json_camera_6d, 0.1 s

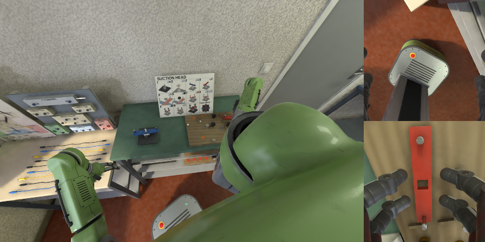R 403 -48 880, 0 62 78, -5 78 -62, 37, tips 18 -26 146, 18 26 146, -18 26 146, -18 -26 146. L -388 295 608, 0 62 78, 44 -70 56, 126, tips 18 74 147, 18 -74 147, -18 -74 147, -18 74 147. Base. Head -35 52. Camera 730, 0 -62 -79
{"right": {"position": [0.403, -0.048, 0.880], "rotation": [0.999, 0.043, -0.032, -0.054, 0.783, -0.620], "gripper": 0.037, "thumb": [0.018, -0.026, 0.146], "index": [0.018, 0.026, 0.146], "middle": [-0.018, 0.026, 0.146], "ring": [-0.018, -0.026, 0.146]}, "left": {"position": [-0.388, 0.295, 0.608], "rotation": [-0.896, -0.349, 0.276, 0.445, -0.703, 0.555], "gripper": 0.126, "thumb": [0.018, 0.074, 0.147], "index": [0.018, -0.074, 0.147], "middle": [-0.018, -0.074, 0.147], "ring": [-0.018, 0.074, 0.147]}, "base": [0.000, 0.000, 0.000], "head": [-0.610, 0.901]}

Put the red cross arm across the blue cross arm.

{"right": {"position": [0.401, -0.041, 0.895], "rotation": [0.999, 0.037, -0.029, -0.047, 0.783, -0.620], "gripper": 0.037, "thumb": [0.018, -0.026, 0.146], "index": [0.018, 0.026, 0.146], "middle": [-0.018, 0.026, 0.146], "ring": [-0.018, -0.026, 0.146]}, "left": {"position": [-0.388, 0.294, 0.608], "rotation": [-0.896, -0.349, 0.276, 0.445, -0.703, 0.555], "gripper": 0.126, "thumb": [0.018, 0.074, 0.147], "index": [0.018, -0.074, 0.147], "middle": [-0.018, -0.074, 0.147], "ring": [-0.018, 0.074, 0.147]}, "base": [0.000, 0.000, 0.000], "head": [-0.609, 0.901]}
